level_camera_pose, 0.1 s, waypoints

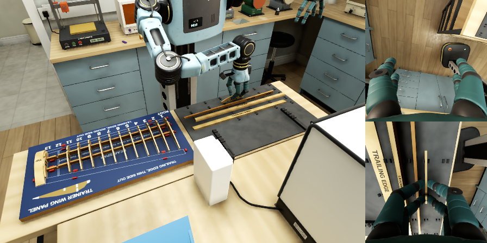R 218 583 839, 0 100 0, -39 0 92, 0, tips 18 -7 131, 19 7 131, -19 7 131, -19 -7 131. L 598 372 1167, 0 100 0, -83 0 -55, 112, tips 19 66 131, 19 -66 131, -19 -66 131, -19 66 131. Base. Camera 1482, -2 66 75, 100 3 0
R555646460500600500461500592000t500500500i500500500m500500500r500500500 L650593542500600500417500445112t500500500i500500500m500500500r500500500 B500500500

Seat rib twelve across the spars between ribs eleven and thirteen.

R551638458500600500460500592000t500512494i500480490m500482490r500518490 L649593542500600500417500445112 B500501500
